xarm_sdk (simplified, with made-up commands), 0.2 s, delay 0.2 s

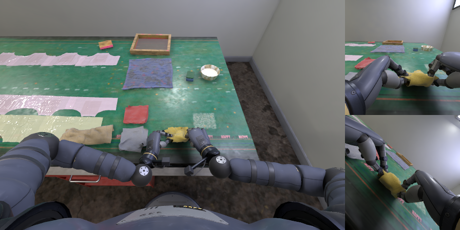R 415 -76 894, 44 18 -88, 82 33 48, 0, tips 15 38 125, 25 50 126, 8 52 126, -10 43 56, -22 42 51. L 415 17 901, 48 -57 -67, -88 -31 -37, 0, tips 15 -38 125, 24 -49 125, 6 -47 125, -10 -43 56, -22 -42 51. Base. Head 0 55. Camera 122 0 1498, 57 0 -82, 0 -100 0
right.set_servo_cartesian([415.3, -76.4, 894.1, 151.5, 0.1, 111.8])
right.set_gripper_position(0)
right.move_thumb(15.1, 38.2, 125.4)
right.move_index(25.5, 49.6, 125.5)
right.move_middle(8.1, 52.0, 126.1)
right.move_ring(-10.0, 43.3, 55.8)
right.move_little(-21.8, 41.8, 50.7)
left.set_servo_cartesian([415.1, 17.0, 901.0, -151.2, -40.3, -90.1])
left.set_gripper_position(0)
left.move_thumb(15.2, -38.3, 124.6)
left.move_index(24.3, -49.2, 125.4)
left.move_middle(6.5, -46.7, 125.2)
left.move_ring(-10.5, -43.1, 55.8)
left.move_little(-22.0, -41.5, 51.1)
base.move(0.0, 0.0, 0.0)
head.move(0.0, 55.0)

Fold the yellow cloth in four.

right.set_servo_cartesian([394.4, -76.1, 879.9, 150.5, 0.0, 112.2])
right.set_gripper_position(1)
right.move_thumb(18.0, 65.1, 114.4)
right.move_index(20.4, 37.6, 120.8)
right.move_middle(5.1, 39.1, 119.1)
right.move_ring(-10.2, 43.6, 55.6)
right.move_little(-21.1, 41.0, 51.4)
left.set_servo_cartesian([394.6, 17.6, 885.2, -150.3, -40.3, -90.0])
left.move_thumb(17.9, -61.4, 115.1)
left.move_index(20.4, -37.7, 120.6)
left.move_middle(4.7, -36.7, 119.3)
left.move_ring(-10.7, -43.4, 55.6)
left.move_little(-21.3, -40.7, 51.4)
